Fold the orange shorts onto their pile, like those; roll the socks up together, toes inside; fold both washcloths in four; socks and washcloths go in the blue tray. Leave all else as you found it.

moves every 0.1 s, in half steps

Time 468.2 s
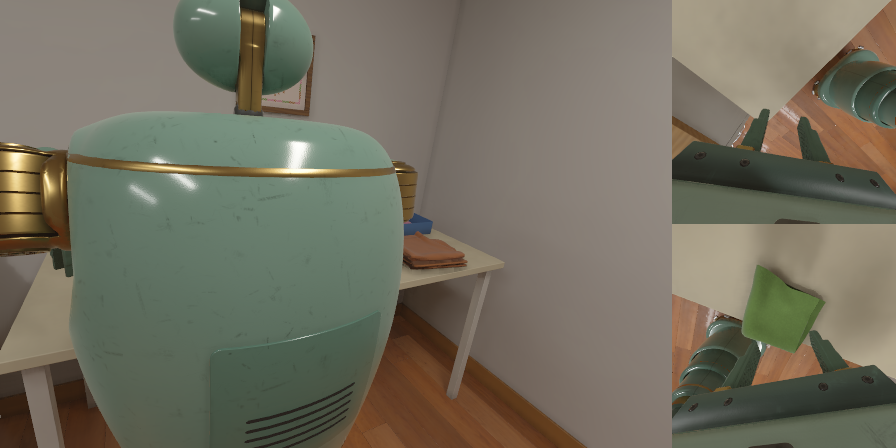C518 R462605474497599513540489591071e533535471 L363596419500600500586500449040e343548350

R510514479522480505500
R508512480521480503500
R508512480521478503500
R508512480521478503504
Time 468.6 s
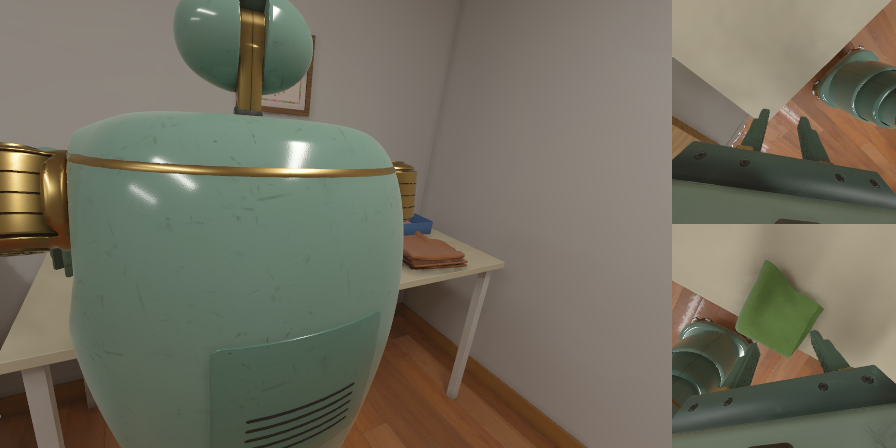C518 R463607470492596527528476593071e536538470 L363596419500600500586500449040e343548350

R508510480521480503500
R508510480521480503500
R508512480522480505500
R506512481522480505503
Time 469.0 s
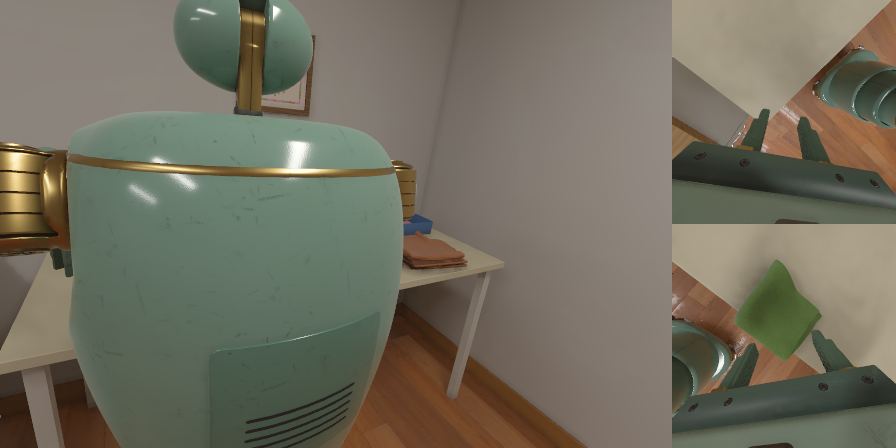C518 R465610465484589542513459591078e538542469 L363596419500600500586500449040e343548350

R506510479521478503500
R507510479521478503500
R507510479521480503500
R507512479521480503503
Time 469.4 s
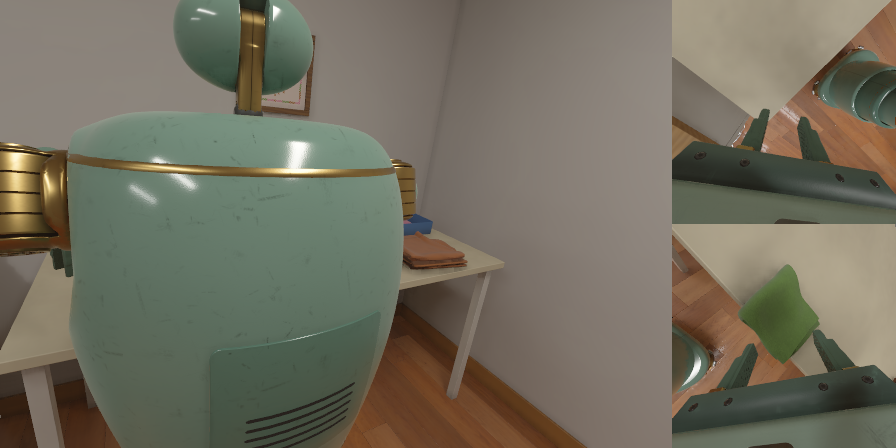C518 R466612462475582552501447585078e540547468 L363596419500600500586500449040e343548350

R507518483523484502500
R508522485525488501500
R508524485527492500500e484540490
R509526487529492499503
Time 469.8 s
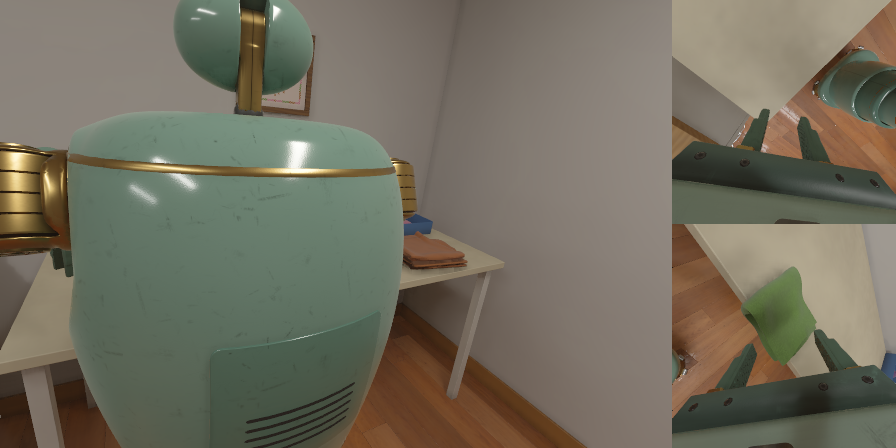C518 R468618458469569565493430571084e539555466 L363596419500600500586500449040e343548350

R508526485530490501500
R508524485527490500500
R508524485527492500500
R508524485527492500500
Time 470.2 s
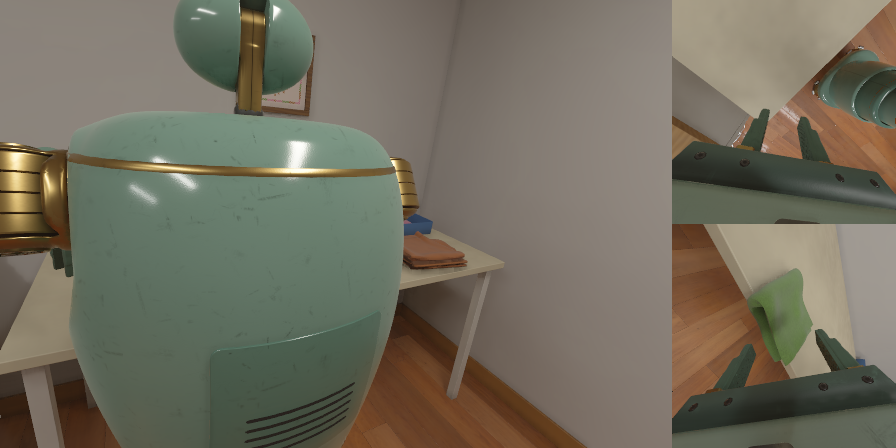C518 R470623455464554576488417554084e537565462 L363596419500600500586500449040e343548350

R508524485527490500500
R508524485527490500504
R507524483527492500500e503544470
R506524486527492500500e508546467
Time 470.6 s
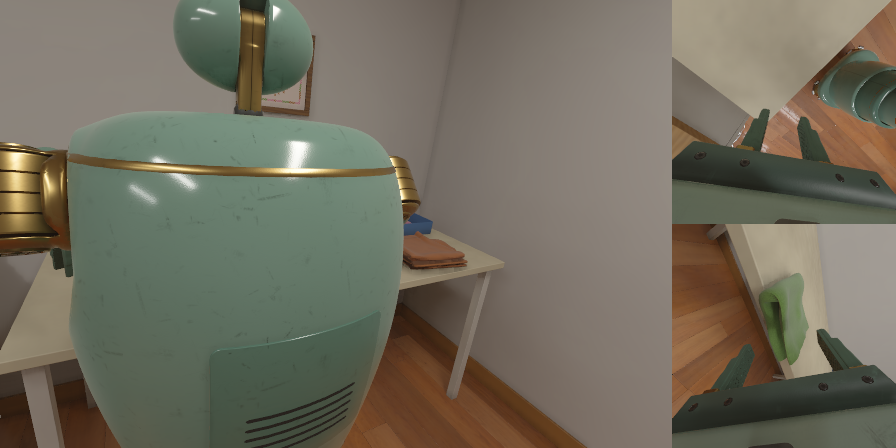C518 R471629451458538583485407535088e536574456 L363596419500600500586500449040e343548350

R500526500524494504500
R492530515521498507500
R487530524521500510500
R486528522519500511500
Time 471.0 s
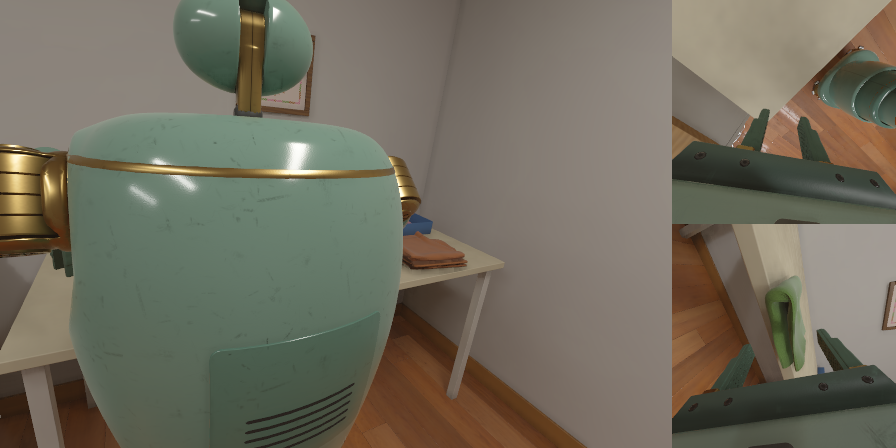C518 R469635455455521587490402518088e534581451 L363596419500600500586500449040e343549350

R493518512512500505500
hold
hold
hold
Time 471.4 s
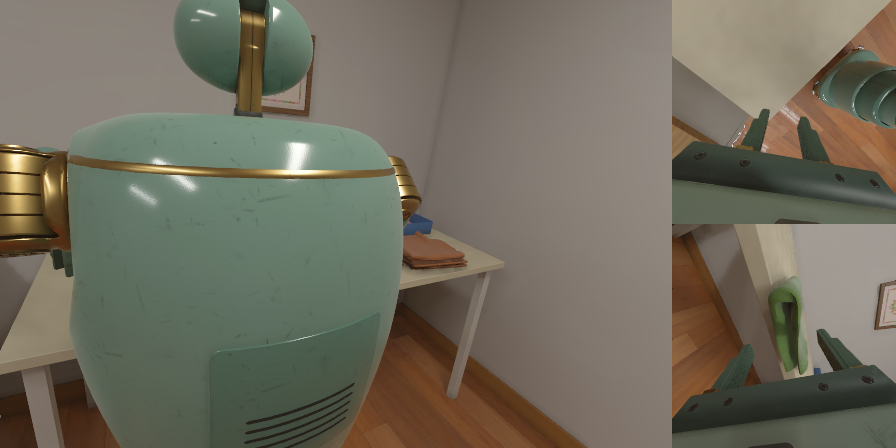C518 R469637456455517588492401515088e532583450 L363596419500600500586500449040e343549350

R495502512
R489502523
R486502527
R487502524
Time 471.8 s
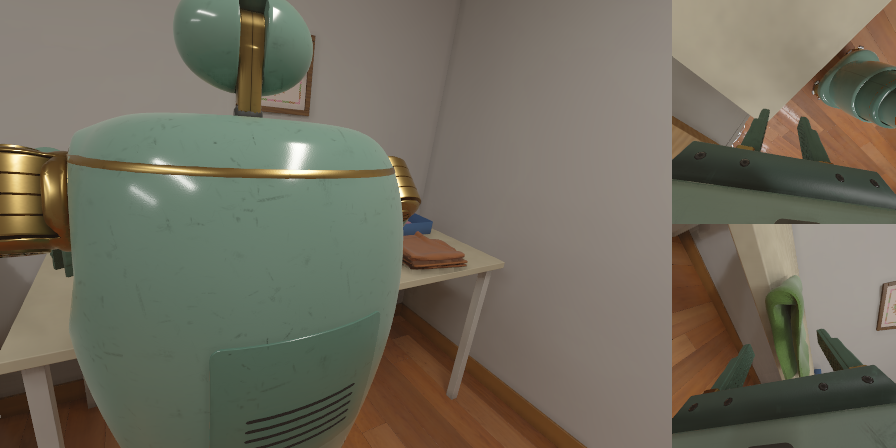C518 R467637460455517588492401515088e531582451 L363596419500600500586500449040e343549350

R487500524e482486513
R487500524
R492500515
hold
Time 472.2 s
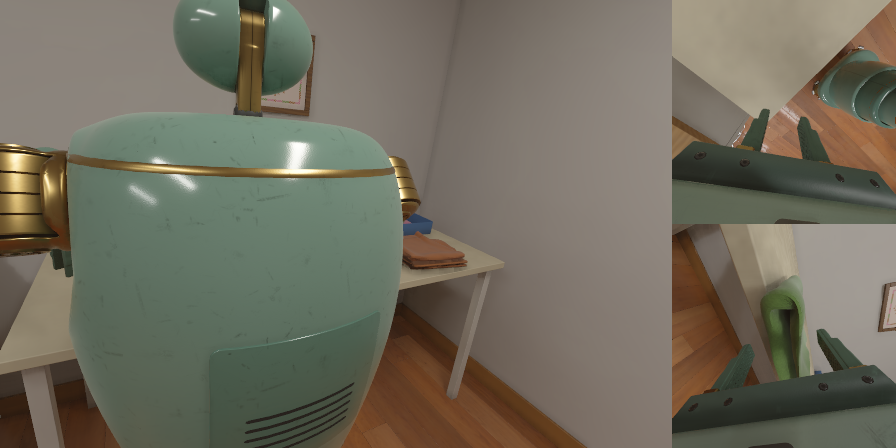C518 R464638464455517588492401515088e528580453 L363596419500600500586500449040e343549350

hold
hold
R500500500500500500490
hold
hold
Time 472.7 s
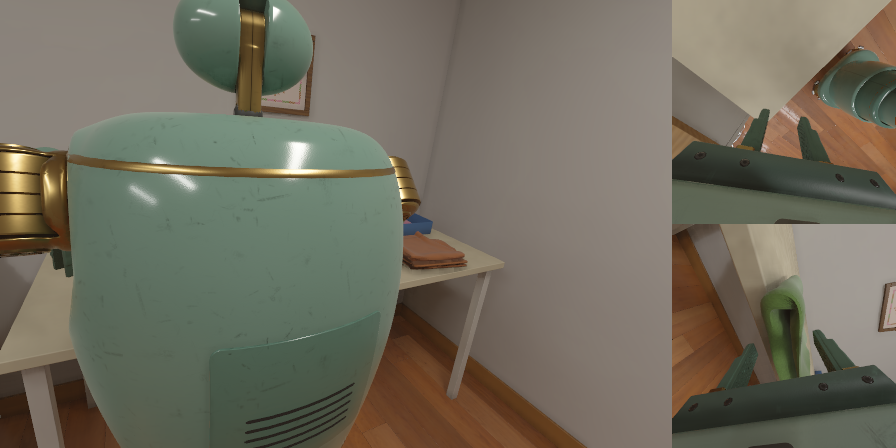C518 R464638465455517588492402515078e528580453 L363596419500600500586500449040e343549350

R502498499
R502498499500500500490
hold
hold
hold
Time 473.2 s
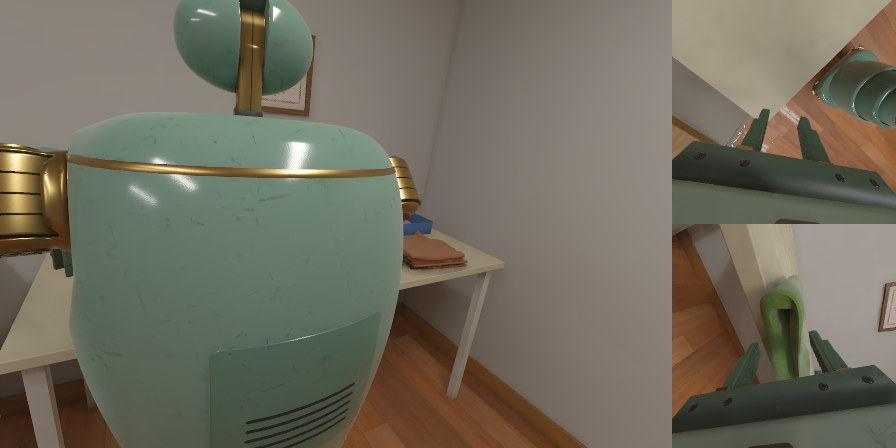C518 R464637465455517588492402515068e528580453 L363596419500600500586500449040e343549350

R500498500500500500490
hold
hold
hold
R501498497500500500491
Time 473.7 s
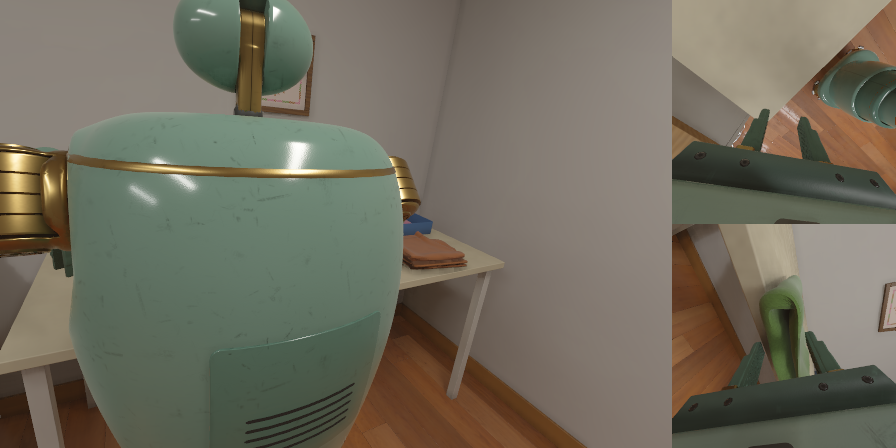C518 R464637465455517588492402515058e528579453 L363596419500600500586500449040e343549350

hold
hold
hold
R500498500500500500492
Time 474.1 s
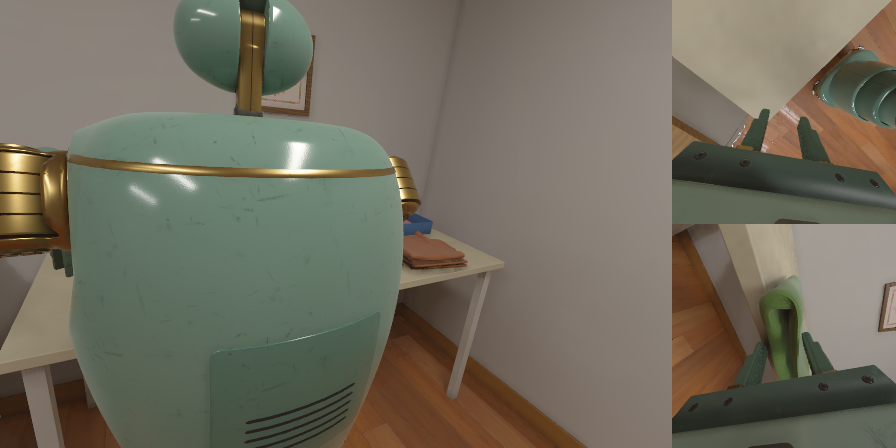C518 R464637464455517588492402515049e528579453 L363596419500600500586500449040e343549350

R502498499
hold
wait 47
R499498498500500500490
hold
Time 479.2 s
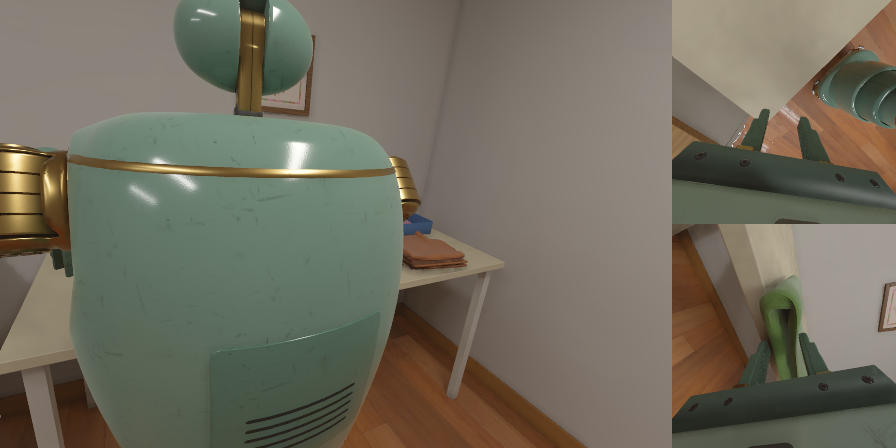C518 R464637464455517587492402515041e528579453 L363596419500600500586500449040e343549350

hold
hold
R502498499500500500493
hold
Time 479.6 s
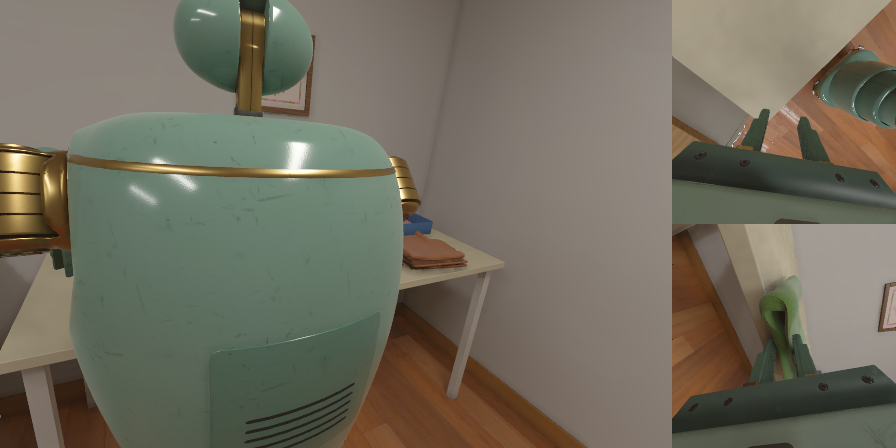C518 R464637464455517587492402515025e528579453 L363596419500600500586500449040e343549350

hold
hold
R502498499500500500494
hold
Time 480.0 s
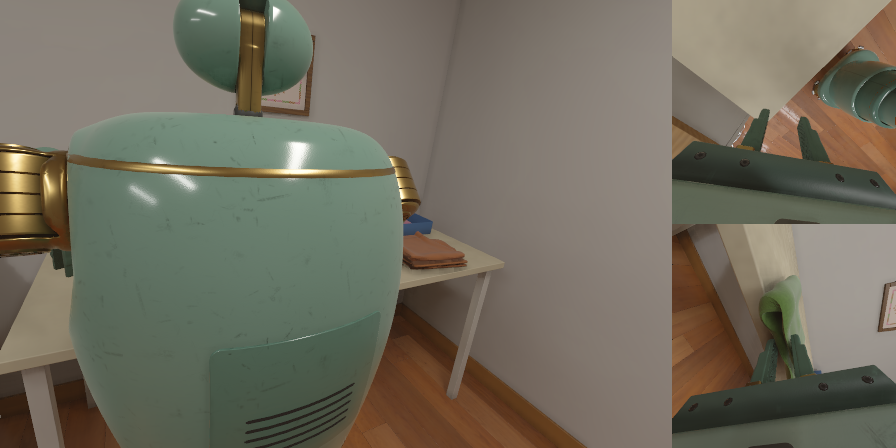C518 R464636464455517587492402515020e528579453 L363596419500600500586500449040e343549350

hold
hold
R499500498500500500492
R499498498
hold
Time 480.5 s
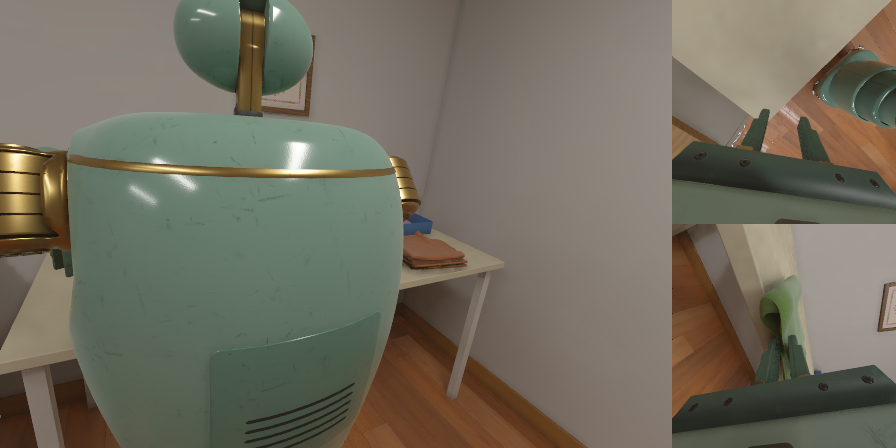C518 R464636464455517587492402515014e528579453 L363596419500600500586500449040e343549350

hold
R502500499500500500493
R502500499500500500493
R502500499500500500495
R500500500500500500495
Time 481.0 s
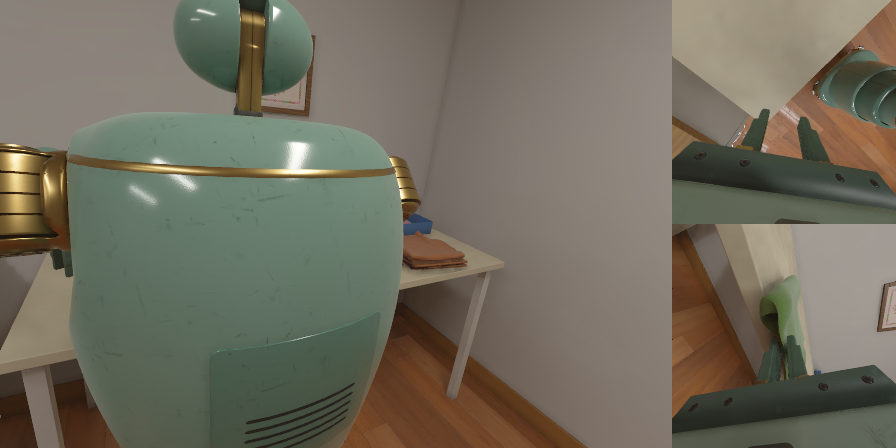C518 R464636464455517588492401515010e529579453 L363596419500600500586500449040e343549350

R500500500500500500495
hold
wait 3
R500482500488500495500
R499462503479500490500
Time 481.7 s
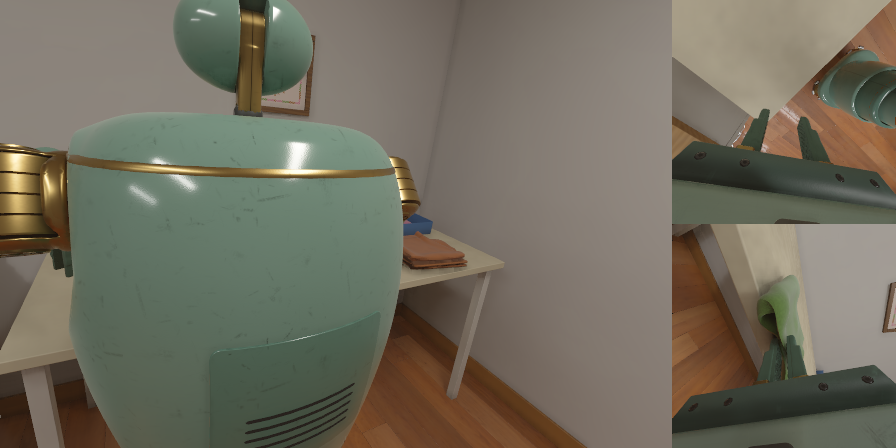C518 R464633464455524586489403521009e529577455 L363596419500600500586500449040e343549350

R497452504477500489500
R497452504477500489500e510442535
R496456506476500487500e505440533
R495458512476502487500
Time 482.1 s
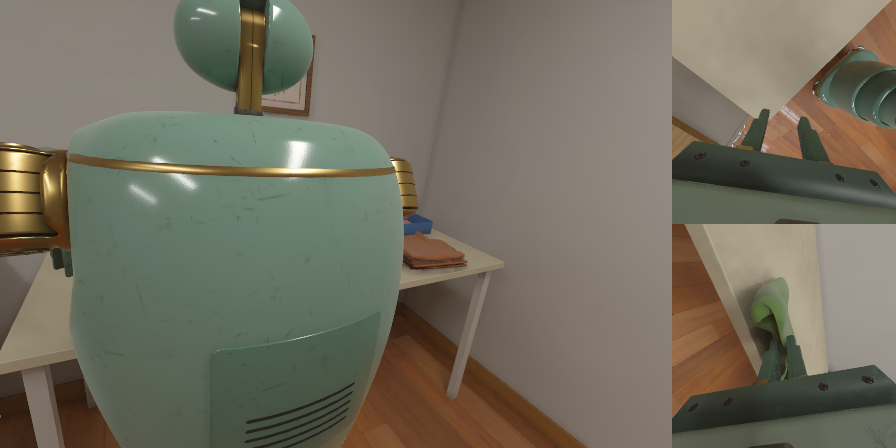C518 R464624465459543580480410538009e532565462 L363596419500600500586500449040e343548350

R491460513476502487500
R491460513477502489500
R493460512477502489500
R495458512476502487500e503436521
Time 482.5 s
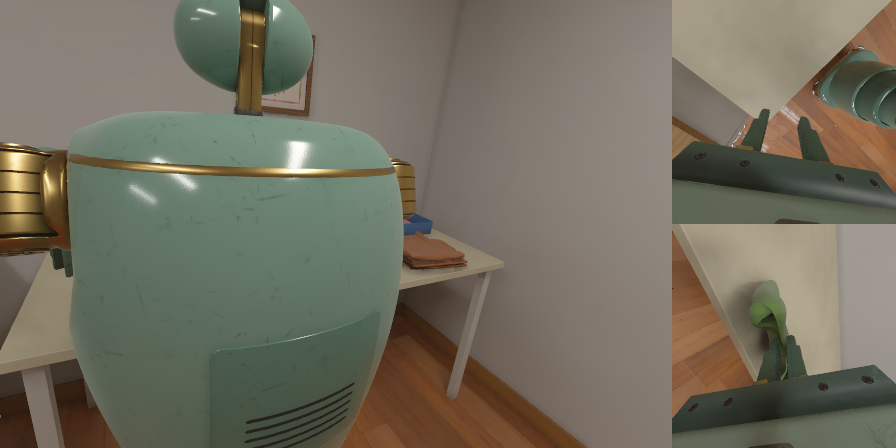C518 R462615468464559572474419553009e534554467 L363596419500600500586500449040e343549350

R495458512474502488500e500434518
R494458514474502488500
R498456514474504488500
R503452516474508488500
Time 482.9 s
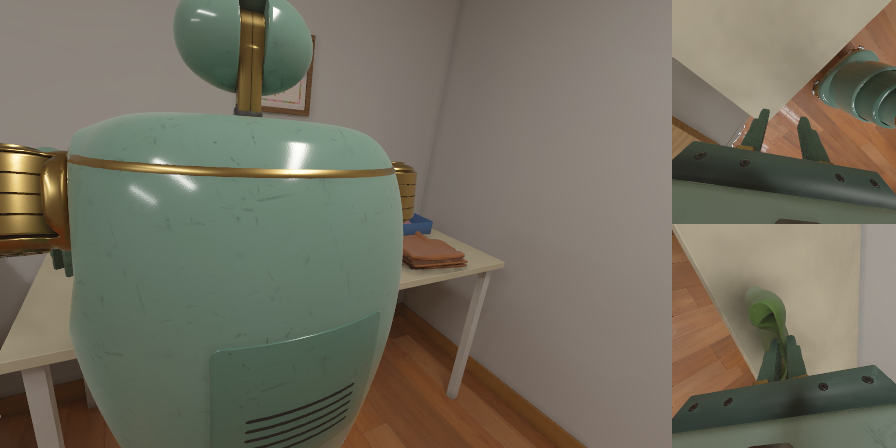C518 R461606471472574561469433567009e536540470 L363596419500600500586500449040e343549350

R507450519475510490500
R505450520475510490500
R505450520473512491500
R507450519472512489500
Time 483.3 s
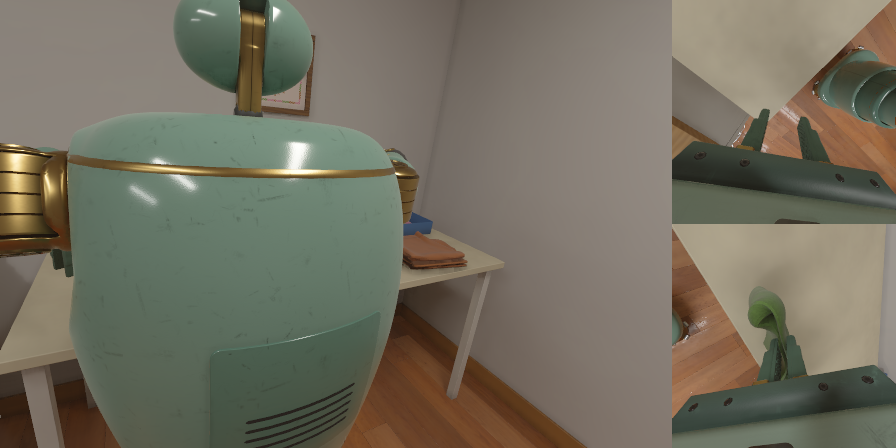C518 R462595476481586547471449581009e539528471 L363596419500600500586500449040e343549350

R506450517472510489500
R506450517475510490500
R506448517475512490500
R505452515475510490500
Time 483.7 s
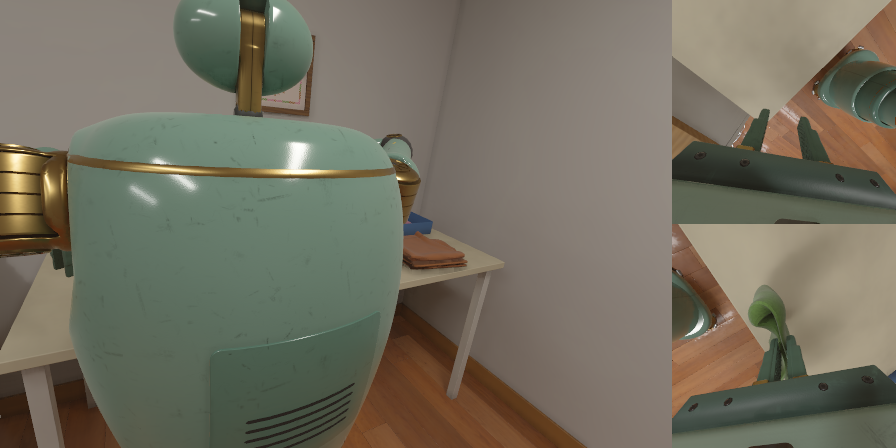C518 R464585479490594533474465590009e540519470 L363596419500600500586500449040e343549350

R502470508484506495500
hold
hold
R502500499
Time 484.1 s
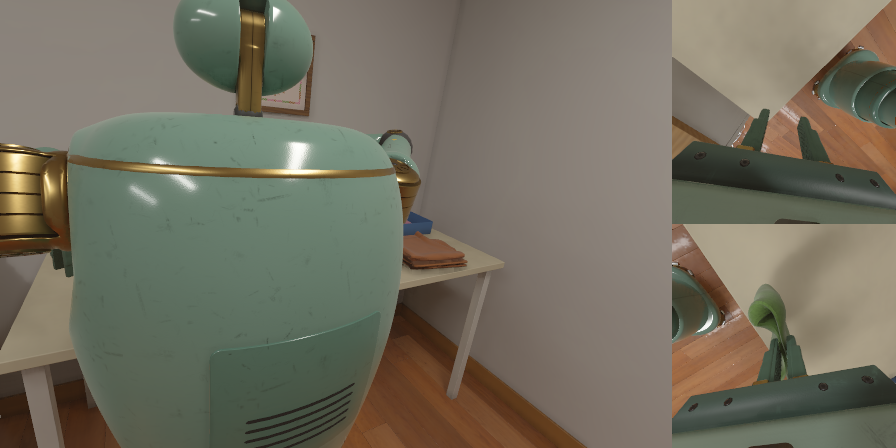C518 R464581481493596527475472593009e539516470 L363596419500600500586500449040e343549350

hold
hold
R502500499497500499500
hold
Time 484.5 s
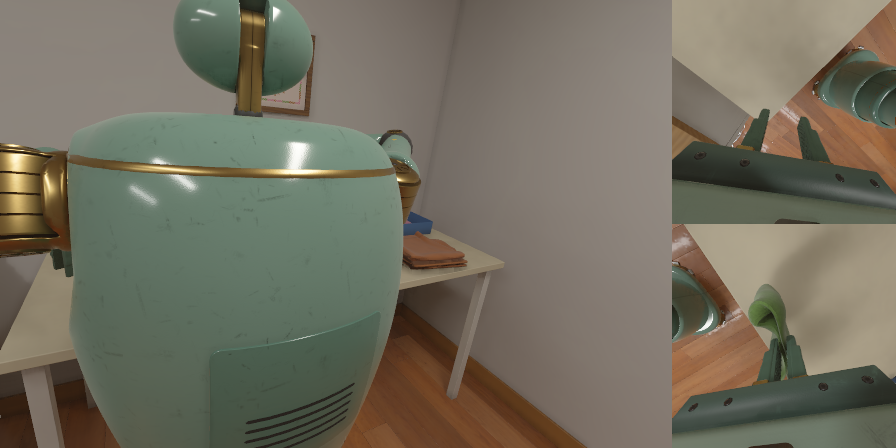C518 R464581481493596527475472593009e539516470 L363596419500600500586500449040e343549350

hold
hold
hold
hold
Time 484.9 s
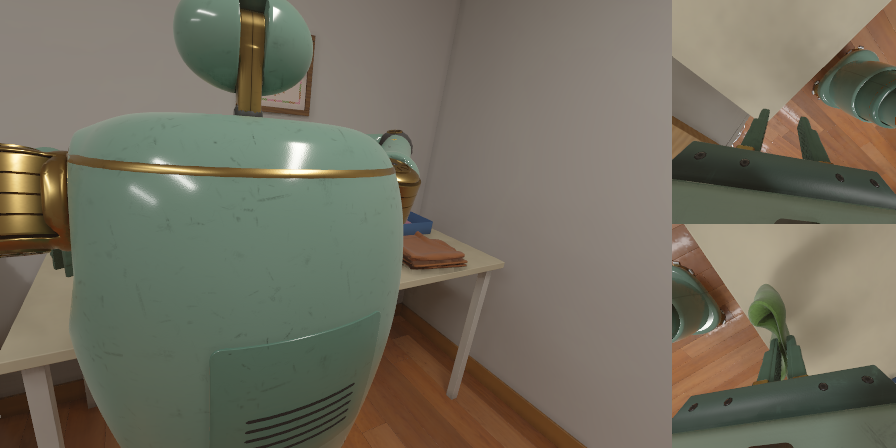C518 R464581481493596527475472593009e539516470 L363596419500600500586500449040e343549350

hold
hold
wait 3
B500497501
B500492502
